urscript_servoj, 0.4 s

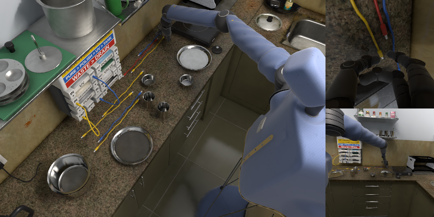R joints 71 55 -93 38 -54 -15 116, 837 -977 37, 16 -43 -89, 70 -59 41, 0, tips 0 -10 169, 15 28 178, -15 -26 119. Torso joints 858. Base. Camera 367 595 1502, 16 -53 -83, -95 -30 0
servoj([1.2415, 0.9677, -1.6194, 0.6620, -0.9376, -0.2540, 2.0253])
rq_move(255)
set_thumb([0.000, -0.010, 0.169])
set_index([0.015, 0.028, 0.178])
set_middle([-0.015, -0.026, 0.119])
set_torso([0.858])
set_base([0.000, 0.000, 0.0000])

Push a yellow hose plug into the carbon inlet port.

servoj([1.2131, 0.9391, -1.6149, 0.6024, -0.9066, -0.2350, 2.0063])
set_thumb([0.000, -0.010, 0.170])
set_base([0.000, 0.000, 0.0003])
